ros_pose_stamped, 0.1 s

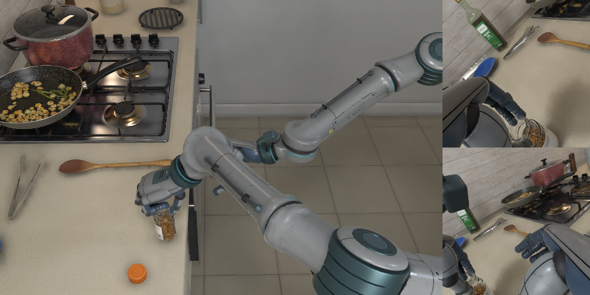R 658 202 119, 24 83 -51, 96 -28 0, 80, tips 15 0 122, 21 95 121, 4 95 122, -12 95 120, -28 95 102. L 689 314 97, 1 0 -100, -86 -50 -1, 26, tips 15 -24 122, 24 -64 123, 6 -65 123, -9 -31 75, -17 -31 66. Camera 255 702 810, 42 -59 -69, -81 -59 1
right_pose: {position: {x: 0.6575, y: 0.2025, z: 0.1187}, orientation: {x: -0.693, y: -0.522, z: -0.397, w: 0.299}}
right_gripper: {position: 0.0802}
right_thumb: {thumb_x: 0.0148, thumb_y: -0.0003, thumb_z: 0.1218}
right_index: {index_x: 0.0211, index_y: 0.0945, index_z: 0.1213}
right_middle: {middle_x: 0.0040, middle_y: 0.0952, middle_z: 0.1225}
right_ring: {ring_x: -0.0123, ring_y: 0.0951, ring_z: 0.1197}
right_little: {little_x: -0.0279, little_y: 0.0947, little_z: 0.1020}
left_pose: {position: {x: 0.6890, y: 0.3139, z: 0.0968}, orientation: {x: -0.867, y: 0.499, z: -0.002, w: 0.003}}
left_gripper: {position: 0.0259}
left_thumb: {thumb_x: 0.0152, thumb_y: -0.0239, thumb_z: 0.1218}
left_index: {index_x: 0.0241, index_y: -0.0644, index_z: 0.1228}
left_middle: {middle_x: 0.0064, middle_y: -0.0652, middle_z: 0.1229}
left_ring: {ring_x: -0.0086, ring_y: -0.0307, ring_z: 0.0752}
left_little: {little_x: -0.0172, little_y: -0.0311, little_z: 0.0665}

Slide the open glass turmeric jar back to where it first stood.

right_pose: {position: {x: 0.6574, y: 0.2025, z: 0.1188}, orientation: {x: -0.693, y: -0.522, z: -0.397, w: 0.299}}
right_gripper: {position: 0.0807}
right_thumb: {thumb_x: 0.0151, thumb_y: -0.0007, thumb_z: 0.1222}
right_index: {index_x: 0.0212, index_y: 0.0952, index_z: 0.1213}
right_ring: {ring_x: -0.0123, ring_y: 0.0953, ring_z: 0.1196}
right_little: {little_x: -0.0283, little_y: 0.0944, little_z: 0.1022}
left_pose: {position: {x: 0.6955, y: 0.3186, z: 0.1048}, orientation: {x: -0.865, y: 0.502, z: -0.002, w: 0.003}}
left_gripper: {position: 0.0113}
left_thumb: {thumb_x: 0.0169, thumb_y: -0.0388, thumb_z: 0.1170}
left_index: {index_x: 0.0228, index_y: -0.0556, index_z: 0.1209}
left_middle: {middle_x: 0.0063, middle_y: -0.0562, middle_z: 0.1199}
left_ring: {ring_x: -0.0086, ring_y: -0.0299, ring_z: 0.0719}
left_little: {little_x: -0.0162, little_y: -0.0301, little_z: 0.0625}
